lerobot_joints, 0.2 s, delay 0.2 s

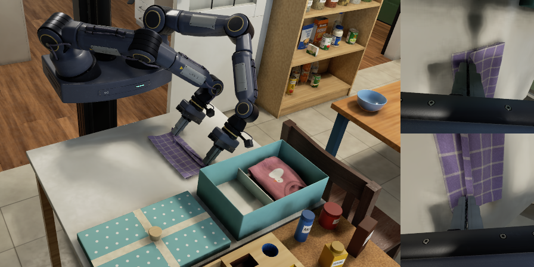R joints -38 96 25 56 -60 95 80, 381 116 23, 1 -65 -76, 1 -76 65, 2. L joints 25 71 24 68 -5 47 -13, 579 130 22, 1 -64 -77, 1 -77 64, 2. Torso joints 563. Base. Camera 1465 -562 945, -66 48 -58, 53 84 10
{"right_j1.pos": -37.8, "right_j2.pos": 96.3, "right_j3.pos": 25.1, "right_j4.pos": 55.5, "right_j5.pos": -59.7, "right_j6.pos": 95.3, "right_j7.pos": 80.2, "right_grip.pos": 2, "left_j1.pos": 25.4, "left_j2.pos": 71.3, "left_j3.pos": 24.0, "left_j4.pos": 68.3, "left_j5.pos": -4.7, "left_j6.pos": 47.3, "left_j7.pos": -12.5, "left_grip.pos": 1, "t1.pos": 562.7, "forward.pos": 0.0, "left.pos": 0.0, "turn_left.pos": 0.0}

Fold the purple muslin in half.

{"right_j1.pos": -37.1, "right_j2.pos": 95.0, "right_j3.pos": 25.6, "right_j4.pos": 57.4, "right_j5.pos": -59.6, "right_j6.pos": 93.5, "right_j7.pos": 81.2, "right_grip.pos": 11, "left_j1.pos": 23.8, "left_j2.pos": 70.5, "left_j3.pos": 22.6, "left_j4.pos": 68.2, "left_j5.pos": -5.7, "left_j6.pos": 47.7, "left_j7.pos": -11.1, "left_grip.pos": 11, "t1.pos": 562.7, "forward.pos": 0.0, "left.pos": 0.0, "turn_left.pos": 0.0}
